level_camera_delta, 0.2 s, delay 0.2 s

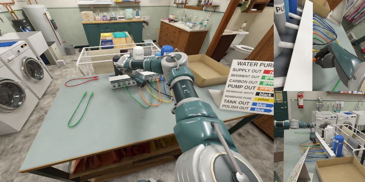R 24 485 590, 1 99 16, 99 1 -14, 0, tips 15 39 125, 26 53 126, 5 56 127, -10 43 56, -22 41 51. Base. Head -36 43. Camera 1381, 0 68 73, 100 0 0

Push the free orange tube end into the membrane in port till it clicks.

R495497510501502501499t505537481i493481491m500480489r500500500l501499501 B500500501 E500500
